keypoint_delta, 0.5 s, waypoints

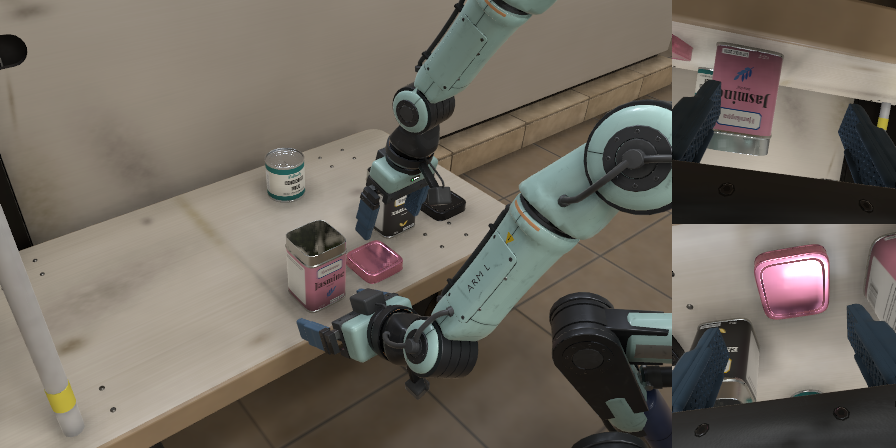R 86 588 816, -15 97 19, -79 0 -62, 94. L 2 631 640, -52 47 71, -81 0 -59, 94. Camera 942, 0 59 81, 100 0 0

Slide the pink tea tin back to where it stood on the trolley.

R436434439497498505495498508 L500500499500500500500500500
